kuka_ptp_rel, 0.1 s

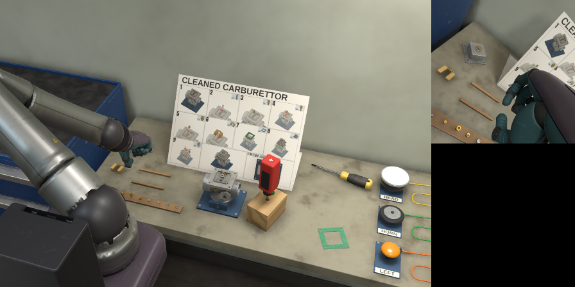R joints -73 55 -56 128 -40 -25 86, 460 139 150, 4 -3 -100, 100 1 4, 5, tips 17 32 107, 18 62 107, 6 43 74, -10 40 66, -21 39 60. Torso joints 807. Base. Camera -445 -399 1097, 72 23 -65, 30 -95 0

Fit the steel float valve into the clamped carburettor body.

PTP_REL {A1 -2.21, A2 4.72, A3 0.20, A4 -1.23, A5 2.68, A6 -0.94, A7 -0.52}
GRIP(5.4)
